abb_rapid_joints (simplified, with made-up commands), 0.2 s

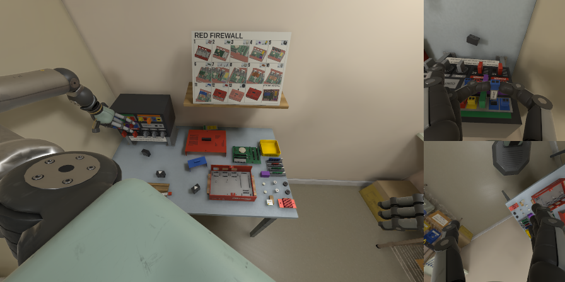R joints 152 53 -126 131 -81 37 70, 384 -270 1329, -1 0 -100, 0 100 0, 126, tips 0 -75 145, 23 74 147, 0 74 147, -23 74 147. L joints 62 106 -83 83 -56 6 13, 312 768 1096, 22 14 -97, -52 85 1, 12, tips 0 16 129, 23 -89 139, 0 -13 130, -23 -89 138. Torso joints 934. Base. Camera 118 45 1656, 53 36 -76, 56 -83 0
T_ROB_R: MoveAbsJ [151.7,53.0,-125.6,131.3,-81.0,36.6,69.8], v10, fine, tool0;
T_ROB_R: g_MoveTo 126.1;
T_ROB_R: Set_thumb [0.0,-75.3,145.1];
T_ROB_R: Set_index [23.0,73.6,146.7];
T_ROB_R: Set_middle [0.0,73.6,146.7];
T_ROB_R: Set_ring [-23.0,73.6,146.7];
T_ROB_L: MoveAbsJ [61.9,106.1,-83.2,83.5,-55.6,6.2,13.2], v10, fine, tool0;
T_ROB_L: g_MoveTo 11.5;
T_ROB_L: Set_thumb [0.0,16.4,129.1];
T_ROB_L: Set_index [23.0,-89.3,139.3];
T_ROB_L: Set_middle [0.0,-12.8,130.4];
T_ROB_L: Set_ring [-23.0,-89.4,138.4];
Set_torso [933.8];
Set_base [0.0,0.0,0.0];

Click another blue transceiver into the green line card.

T_ROB_R: MoveAbsJ [151.8,53.1,-125.6,131.4,-81.0,36.6,69.8], v10, fine, tool0;
T_ROB_L: MoveAbsJ [62.2,107.2,-84.0,84.6,-53.5,5.7,13.4], v30, fine, tool0;
T_ROB_L: g_MoveTo 0.0;
T_ROB_L: Set_thumb [0.0,14.2,128.3];
T_ROB_L: Set_index [23.0,-89.9,138.7];
T_ROB_L: Set_middle [0.0,-9.5,128.5];
T_ROB_L: Set_ring [-23.0,-91.0,138.7];
Set_base [0.1,0.0,0.0];
